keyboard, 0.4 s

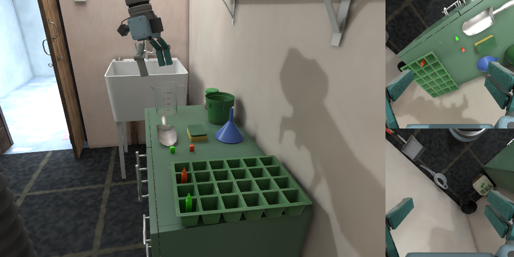R -360 145 6, 0 100 0, 56 0 83, 120. L -105 168 723, 22 98 -5, 34 -3 94, 120. Camera 472, 0 44 90, 100 -1 0

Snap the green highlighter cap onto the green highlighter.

L> d26 f71 w36 k2 q16 l8
